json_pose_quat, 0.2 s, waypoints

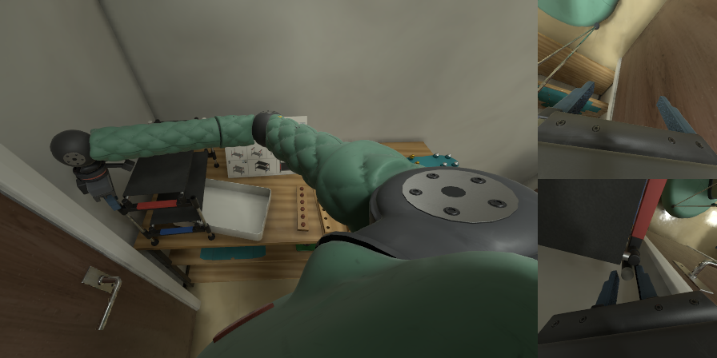R 698 107 1111, 0 12 -99, -100 4 0, 31. L 155 300 696, 49 -6 -87, 21 98 5, 110. Base. Head -38 50. Camera 118 -44 1654, 50 -40 -77, -62 -79 0
{"right": {"position": [0.698, 0.107, 1.111], "rotation": [0.041, -0.693, 0.719, 0.040], "gripper": 0.031}, "left": {"position": [0.155, 0.300, 0.696], "rotation": [0.254, 0.108, 0.961, -0.004], "gripper": 0.110}, "base": [0.000, 0.000, 0.000], "head": [-0.667, 0.870]}

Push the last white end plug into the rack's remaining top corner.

{"right": {"position": [0.698, 0.107, 1.112]}, "head": [-0.664, 0.869]}
